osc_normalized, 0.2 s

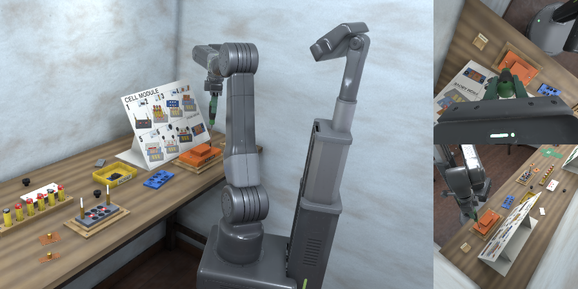R 256 -493 1035, 0 -1 -100, -25 97 -1, 31. Base. Camera 15 1059 1587, 12 -90 -41, -98 -17 8

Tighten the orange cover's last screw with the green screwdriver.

[0.000, 0.000, 0.000, 0.004, -0.005, -0.227, 0.61, 0.000, 0.000, 0.000]
